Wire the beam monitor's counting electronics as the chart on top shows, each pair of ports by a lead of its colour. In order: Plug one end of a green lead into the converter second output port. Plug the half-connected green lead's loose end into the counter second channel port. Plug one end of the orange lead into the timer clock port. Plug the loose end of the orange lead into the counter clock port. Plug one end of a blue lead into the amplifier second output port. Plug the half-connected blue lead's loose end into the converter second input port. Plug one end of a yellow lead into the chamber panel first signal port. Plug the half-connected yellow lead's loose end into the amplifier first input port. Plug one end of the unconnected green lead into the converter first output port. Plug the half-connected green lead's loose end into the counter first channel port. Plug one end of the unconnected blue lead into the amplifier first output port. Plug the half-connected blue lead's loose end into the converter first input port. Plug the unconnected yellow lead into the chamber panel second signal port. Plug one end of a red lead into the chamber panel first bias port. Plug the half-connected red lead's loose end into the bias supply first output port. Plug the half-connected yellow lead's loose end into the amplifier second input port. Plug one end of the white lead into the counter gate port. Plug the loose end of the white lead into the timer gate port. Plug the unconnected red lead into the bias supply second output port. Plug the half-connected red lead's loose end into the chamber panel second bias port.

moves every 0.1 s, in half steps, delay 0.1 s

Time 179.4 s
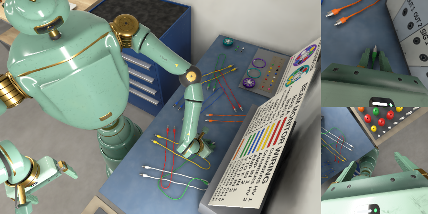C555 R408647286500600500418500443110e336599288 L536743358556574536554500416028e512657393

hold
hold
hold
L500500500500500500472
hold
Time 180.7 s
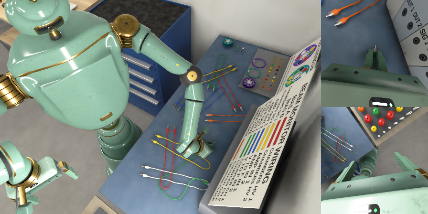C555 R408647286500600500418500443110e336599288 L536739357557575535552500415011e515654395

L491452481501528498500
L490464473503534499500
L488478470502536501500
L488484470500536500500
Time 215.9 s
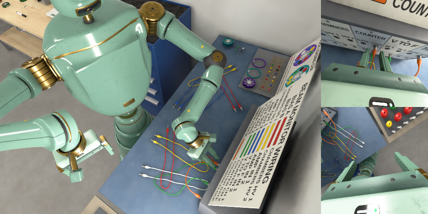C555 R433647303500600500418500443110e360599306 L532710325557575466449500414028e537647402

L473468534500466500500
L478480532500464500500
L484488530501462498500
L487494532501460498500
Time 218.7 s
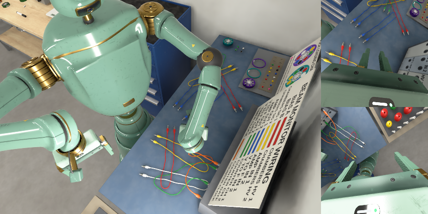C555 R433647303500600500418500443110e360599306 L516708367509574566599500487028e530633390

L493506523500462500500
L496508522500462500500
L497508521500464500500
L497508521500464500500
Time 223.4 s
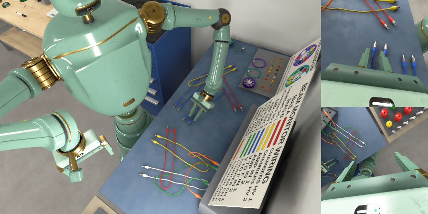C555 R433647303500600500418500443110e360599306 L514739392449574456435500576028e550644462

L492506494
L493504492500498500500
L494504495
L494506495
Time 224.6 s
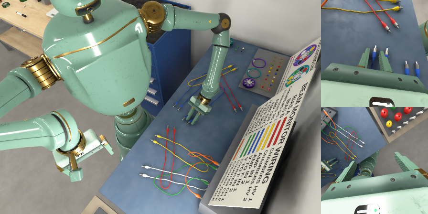C555 R433647303500600500418500443110e360599306 L511742390449574456434500575028e550646458

hold
hold
hold
L500500500500500500472
L498500499
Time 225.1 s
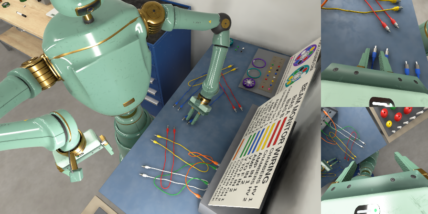C555 R433647303500600500418500443110e360599306 L511742390449574456434500575027e550646458

hold
hold
hold
hold
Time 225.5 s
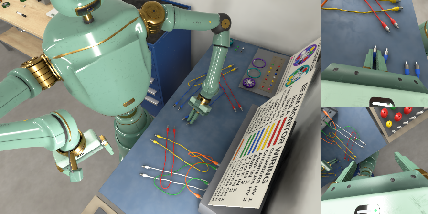C555 R433647303500600500418500443110e360599306 L511742389449574456434500575011e550646458

L500476500500508500500
L500454500501516498500
L500456500501526498500
L501468498502534501500
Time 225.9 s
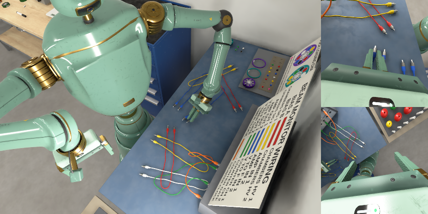C555 R433647303500600500418500443110e360599306 L511736389447575460441500580011e551643458

L502476496501538503500
L504482497500538500500
L504484497500538500500
L504486497502538501500
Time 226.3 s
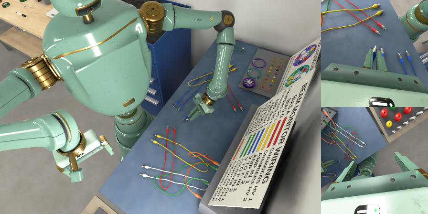C555 R433647303500600500418500443110e360599306 L511731389438575477465500594011e552641454

L502488496502538501500
L502488496500538500500
L504488497500538500500
L503488499501538498500e500494453
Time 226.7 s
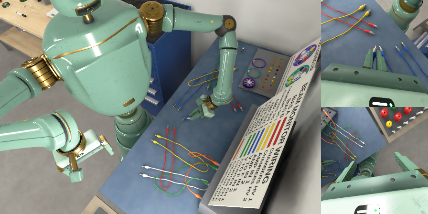C555 R433647303500600500418500443110e360599306 L512728388433574498497500600011e552641444

L504488497501536498500
L504488497502536501500
L504490497502538501500
L504490497500538500500
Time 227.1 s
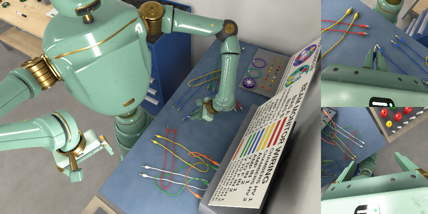C555 R433647303500600500418500443110e360599306 L513726388435574517525500597011e552640435

L504490497500538500500
L504490497501538498500
L505490498501538498500
L505490498500538500500
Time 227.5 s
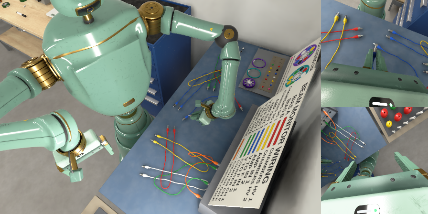C555 R433647303500600500418500443110e360599306 L514724387443575534552500586011e550640426

L505490498500538500500
L506492496502538501500
L507492494502538501500
L507492494501538498500
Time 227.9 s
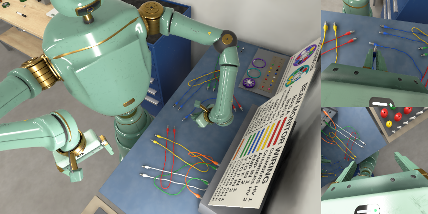C555 R433647303500600500418500443110e360599306 L516722387455574549574500567011e547640417

L506492496501538498500
L507494494500538500500
L510494493500536500500
L510494493500536500500
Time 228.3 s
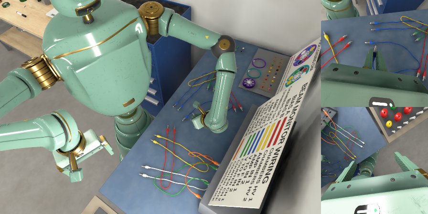C555 R433647303500600500418500443110e360599306 L518721385471574560590500544011e544639410

L510494493500538500500
L509494495500538500500
L510494493501538498500
L511496492501538498500
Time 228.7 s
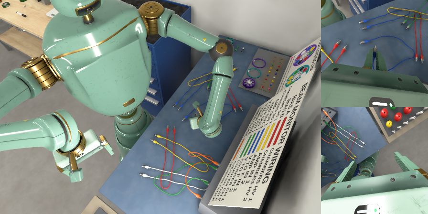C555 R433647303500600500418500443110e360599306 L520720384486575565598500520011e542639406

L511496492500538500500
L511496492500536500500
L513496491500538500500
L513498491500538500500
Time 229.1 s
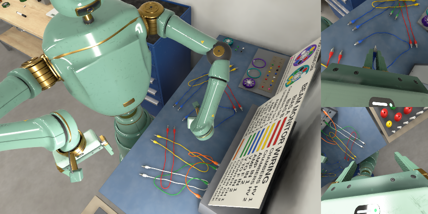C555 R433647303500600500418500443110e360599306 L523720382508575566599500488011e539638401

L513498491500538500500
L513498491500538500500
L512498488500538500500
L512498488501536498500
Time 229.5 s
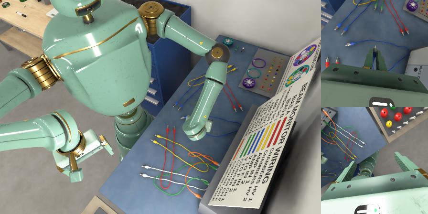C555 R433647303500600500418500443110e360599306 L526719380526575561592500460011e538638400

L514500489501538498500
L516500490500538500500
L514500489500536500500
L515500487500538500500
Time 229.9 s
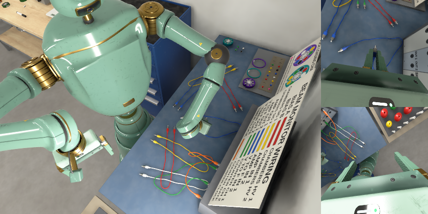C555 R433647303500600500418500443110e360599306 L529720377542575551577500436011e537639400

L515502487500538500500
L515502487500538500500
L515502487500538500500
L518502486500538500500
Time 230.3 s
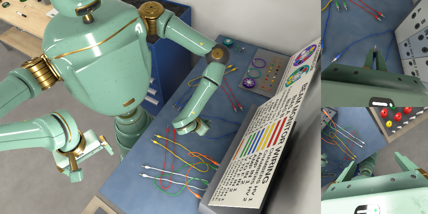C555 R433647303500600500418500443110e360599306 L532720374554575539558500419011e538640401

L518502486500538500500
L516504485500538500500
L515504487500536500500
L515502487500536500500
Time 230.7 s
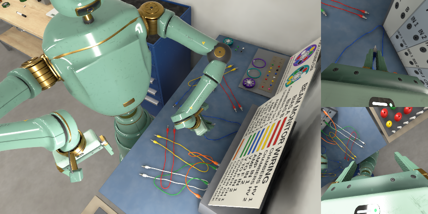C555 R433647303500600500418500443110e360599306 L536721371563575520530500405011e541643406

L516502485500538500500
L516504485500540500500
L515504487500538500500
L516504485500538500500
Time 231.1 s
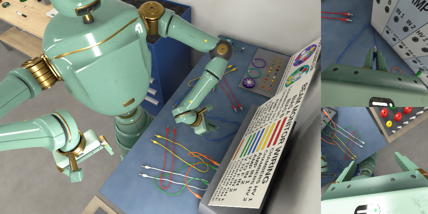C555 R433647303500600500418500443110e360599306 L540722368567575502502500400011e544644413

L516504485500538500500
L516504485500538500500
L518504484500538500500
L518506484499538502500
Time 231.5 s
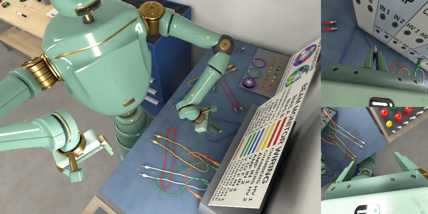C555 R433647303500600500418500443110e360599306 L544723364565574483474501403011e547643419

L519508483499540502500
L519512483498538499500
L525522481498530499500
L527530480500522500500
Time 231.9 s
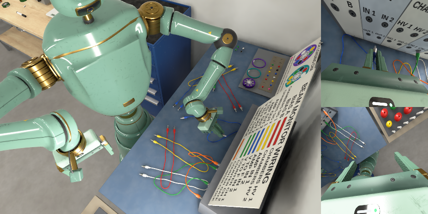C555 R433647303500600500418500443110e360599306 L549726360558574466449500414011e549641425

L519524487499512502500
L509512495499504502500
hold
hold
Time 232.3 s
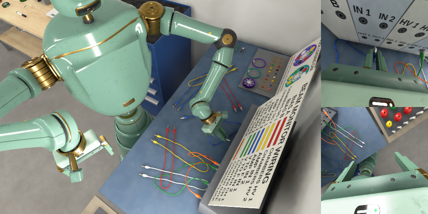C555 R433647303500600500418500443110e360599306 L551730358555575463445500417011e549642425

L500498500500500500500
hold
L500500500
hold
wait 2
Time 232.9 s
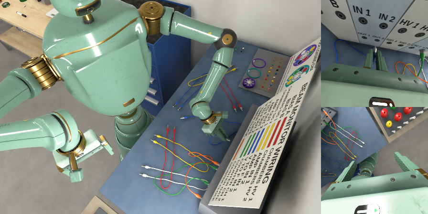C555 R433647303500600500418500443110e360599306 L552730358555575463445500417011e549642425

L508498493
L518496486500498500500
L518496486
L513498491
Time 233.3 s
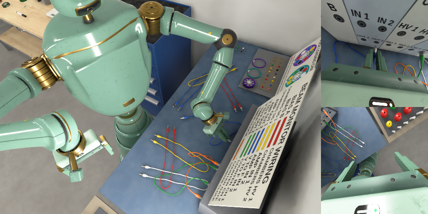C555 R433647303500600500418500443110e360599306 L554729356556575463445500416011e549641424

L512498493
L514498493
L515498492
L518498491
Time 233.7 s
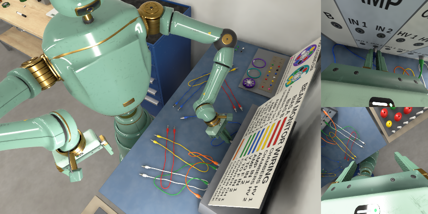C555 R433647304500600500418500443110e360599306 L556729355555575464445500416011e549641423

L519498489
L518498491
hold
hold
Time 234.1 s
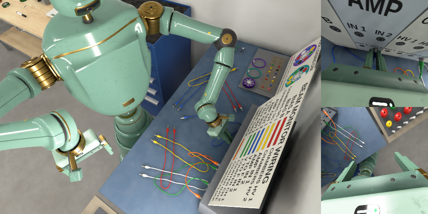C555 R432647304500600500418500443110e360599306 L557729354554576464445500416011e549641423

L506498496
L500498500498500495518
hold
hold
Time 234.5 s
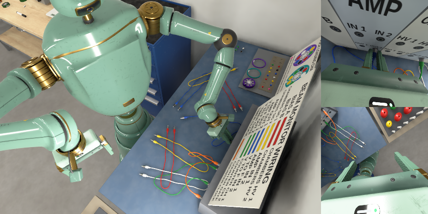C555 R433647303500600500418500443110e361599306 L557729354556575464445500416029e549641423

L497498501500500500500
L496496503
L487480509500506500500
L474466519500512500500
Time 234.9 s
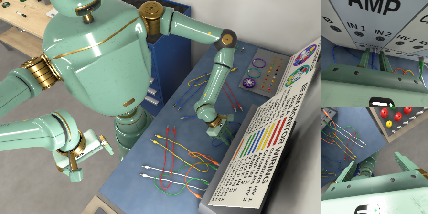C555 R433647303500600500418500443110e360599306 L556728354556575463445500417029e550640424

L466464526500522500500
L462472529500532500500e515490558
L467484529498536499500
L471494528498536499500e509502562
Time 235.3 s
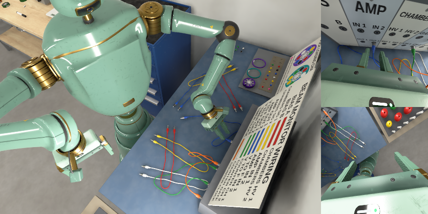C555 R433647303500600500418500443110e360599306 L549721359548574453430500428029e553637435

L473500525498538499500e506504562
L476504524498538499500
L477504525498538499500
L479504526498538499500e502484538
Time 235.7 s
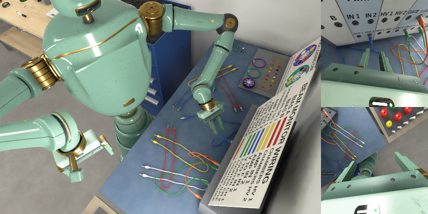C555 R433647303500600500418500443110e360599306 L543721364534573441413501451029e553637447

L477506525498538499500
L477506525497538501500
L479506526497536501500
L479506526497536501500
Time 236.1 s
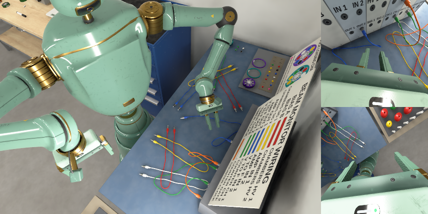C555 R433647303500600500418500443110e360599306 L538722369517572432403501477029e553634455

L477506525497538501500
L477506525497538501500
L479506526498538499500
L479504526499538502500
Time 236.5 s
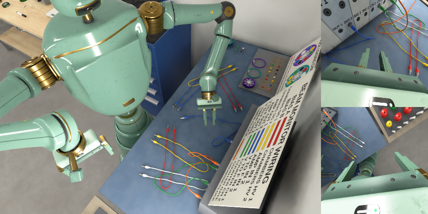C555 R433647303500600500418500443110e360599306 L534724374497570429400501505029e552634461

L477504525499536502500
L477506525497536501500
L477506525499536502500
L479504526498536504500
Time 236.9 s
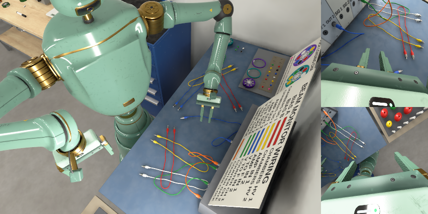C555 R433647303500600500418500443110e360599306 L529725380478569431405501532029e551635466

L480504524496538503500
L477506525498538504500
L477504525499536502500
L480504524499536502500
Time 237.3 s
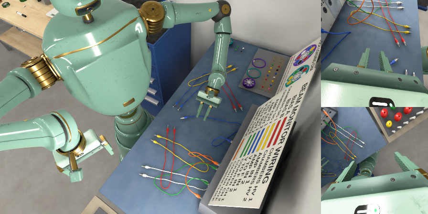C555 R433647303500600500418500443110e360599306 L524726385458568439418501557029e550637468

L480504524498538504500
L480504524498536504500
L480504524499536502500
L482506525499536502500
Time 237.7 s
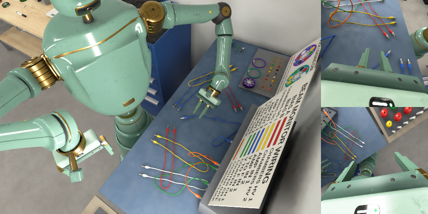C555 R433647303500600500418500443110e360599306 L520727390442566452437501577029e551639465

L480506524498538504500
L480508524499538502500
L480510524501536503500
L481516522501536503500
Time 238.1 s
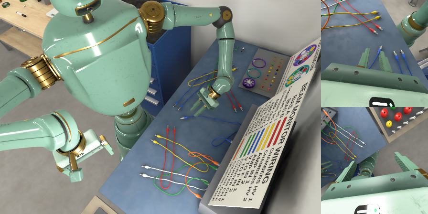C555 R433647303500600500418500443110e360599306 L515729395431565470461501592029e551641459

L479528517499530502500
L479536508499522502500
L485528504500514500500
L495516502
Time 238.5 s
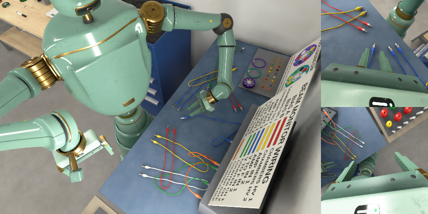C555 R433647303500600500418500443110e360599306 L511736398425564484480501598029e551646452

hold
L500500500
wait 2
L498500499
L495502497e502498490
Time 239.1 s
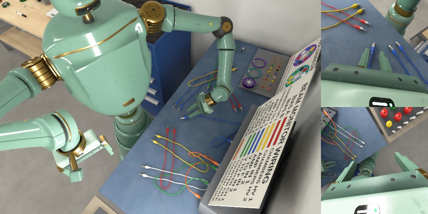C555 R433647303500600500418500443110e360599306 L511737398425564485481501598029e551646451

L493504497501500498500
L493506497
L493506497
L493506497
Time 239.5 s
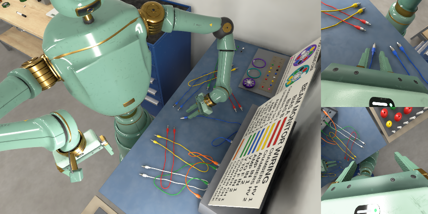C555 R433647303500600500418500443110e360599306 L509738397425565485481501598029e551646450

L493504497501500498500
L493504497
L490506498
L492506498
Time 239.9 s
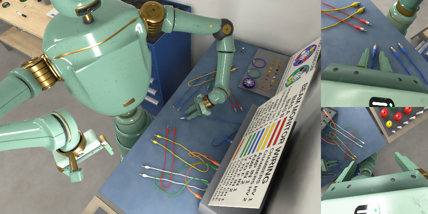C555 R433647303500600500418500443110e360599306 L508739396426566486481500598029e551647448

L492506498
L492506498
L492506498
L494504499
